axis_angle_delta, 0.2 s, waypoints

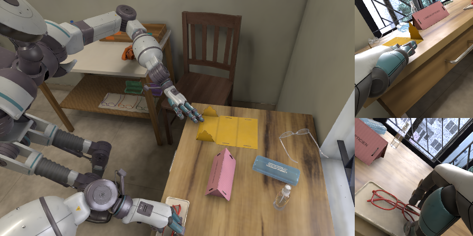R 644 -425 792, 23 -11 -97, 96 -14 24, 35, tips 21 29 153, 30 85 155, 6 86 155. L 637 130 710, 10 -31 -95, -79 55 -26, 35, tips 73 -128 91, 37 -177 119, 6 -189 126. Base. Camera 766 -667 1548, -12 69 -71, 99 8 -10

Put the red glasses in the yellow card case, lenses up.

right position: 0.6 2.1 5.5; rotation: -0.49 0.87 0.06 0.1; gripper: 2.1; thumb: 0.0 0.6 -0.1; index: 0.0 -0.4 -0.1; middle: 0.0 -0.3 -0.1
left position: -0.3 0.1 -1.1; rotation: 0.40 0.87 0.29 4.1; gripper: 2.0; thumb: 0.0 0.0 0.0; index: 0.0 0.1 0.0; middle: -0.5 1.9 1.8
base: 0.0 0.0 0.0
